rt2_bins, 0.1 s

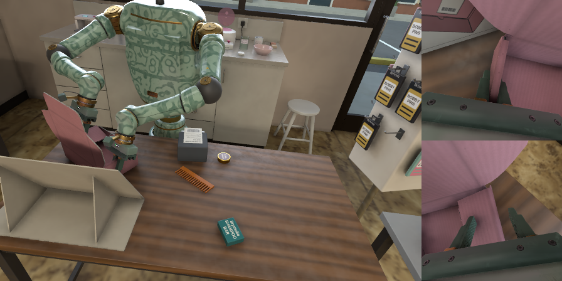R 519 -97 84, 44 -12 -89, -24 -97 1, 63. L 573 130 26, 42 -8 -90, -20 -98 -1, 9. Base. Camera 1089 694 686, -76 -30 -57, -42 90 8

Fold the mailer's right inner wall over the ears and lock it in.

0 128 128 121 125 129 127 174 128 128 128 128 128 128 255 128 128 128
